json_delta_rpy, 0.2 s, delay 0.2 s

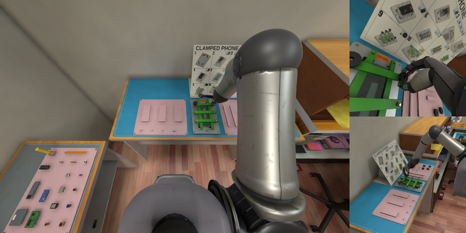R 542 -228 57, 0 0 -100, 90 -45 0, 22, tips 11 21 104, 20 56 106, 5 57 105, -8 36 47. Base. Head 0 59. Camera 119 2 602, 51 0 -86, 0 -100 0

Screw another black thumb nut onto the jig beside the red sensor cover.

{"arm": {"position": {"x": 0.0, "y": 1.1, "z": 0.3}, "rotation": {"roll": 0.2, "pitch": 0.0, "yaw": 22.9}, "grip": 0.35}}
